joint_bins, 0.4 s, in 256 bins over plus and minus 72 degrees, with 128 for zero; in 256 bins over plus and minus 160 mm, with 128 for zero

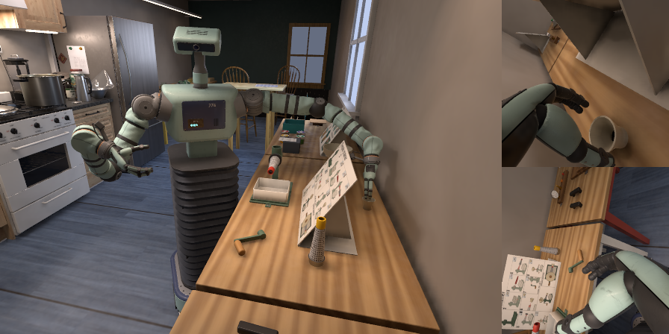R joints 13 32 27 122 131 -114 130, 390 -243 274, -5 100 1, 70 4 -71, 70, tips 13 -2 105, 20 81 105, 5 81 105. L joints 57 82 -86 50 -35 55 73, 493 595 77, 8 11 -99, -78 62 0, 69, tips 12 2 104, 20 -80 106, 6 -80 105. Torso joints 266. Base. Camera 1311 -215 598, -87 31 -37, 33 94 2

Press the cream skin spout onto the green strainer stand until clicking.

128 128 128 128 128 128 128 223 128 128 128 128 128 128 128 128 128 124 122 130 119 130 130 123 217 128 128 128 128 128 128 128 128 128 128 128 128 128
